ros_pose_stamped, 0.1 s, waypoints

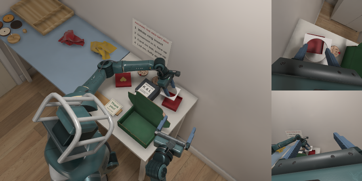R 450 -25 1290, 67 74 -7, 74 -66 13, 110. L 579 335 932, 33 -34 -88, -70 -72 1, 60. Base. Camera 170 -376 2215, 14 50 -85, 97 -23 2
right_pose: {position: {x: 0.4500, y: -0.0248, z: 1.2899}, orientation: {x: -0.649, y: -0.337, z: -0.640, w: 0.236}}
right_gripper: {position: 0.1100}
left_pose: {position: {x: 0.5788, y: 0.3349, z: 0.9321}, orientation: {x: 0.899, y: -0.363, z: 0.224, w: 0.097}}
left_gripper: {position: 0.0600}
base: {forward: 0.0000, left: 0.0000, turn_left: 0.000}

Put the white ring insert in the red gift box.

right_pose: {position: {x: 0.4501, y: -0.0250, z: 1.2893}, orientation: {x: -0.649, y: -0.338, z: -0.640, w: 0.235}}
left_pose: {position: {x: 0.5794, y: 0.3345, z: 0.9333}, orientation: {x: 0.901, y: -0.359, z: 0.225, w: 0.097}}
left_gripper: {position: 0.0630}
base: {forward: -0.0004, left: -0.0004, turn_left: 0.000}
